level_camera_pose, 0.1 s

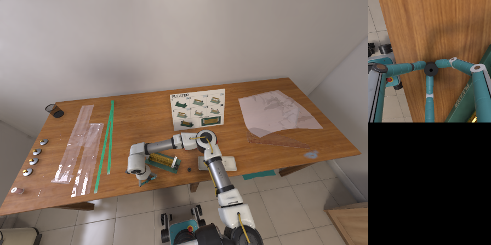R -231 949 217, 0 100 0, 48 0 88, 20, tips 0 -14 198, 16 9 199, -14 8 199. Camera 1763, 0 82 58, 100 0 0
R442737304500600500548500588020t500500500i500500500m500500500

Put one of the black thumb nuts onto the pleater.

R442733304500600500547500589005t500515495i479487491m519489492
